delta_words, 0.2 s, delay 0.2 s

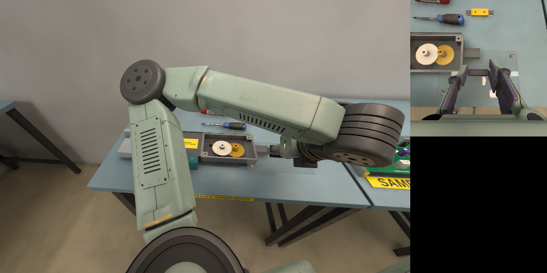R 224 347 287, 4 82 57, 100 -1 -7, 43. Base. Head -17 45. Camera 457, 0 71 71, 100 0 0

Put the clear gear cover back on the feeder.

R left 89 away 50 tipaway 0 close 9 B500500500
